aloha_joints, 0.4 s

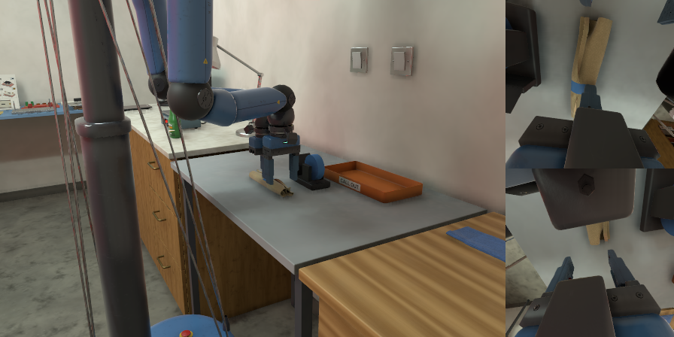R joints -23 -13 103 0 -90 -66, 331 -110 68, 0 0 -100, 100 -1 0, 66. L joints -37 -3 89 0 -85 -54, 348 14 41, 1 0 -100, -100 2 -1, 0. Torso joints 845. Base. Camera -231 -1085 426, 42 86 -28, 90 -44 -2
[-0.648, -0.049, 1.546, -0.005, -1.490, -0.939, 0.00, -0.401, -0.230, 1.803, -0.003, -1.572, -1.155, 0.71, 0.845, 0.000, 0.000, 0.000]

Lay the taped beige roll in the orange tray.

[-0.615, -0.076, 1.651, -0.003, -1.566, -0.972, 0.43, -0.411, -0.207, 1.799, -0.003, -1.590, -1.145, 0.71, 0.845, 0.000, 0.000, 0.000]
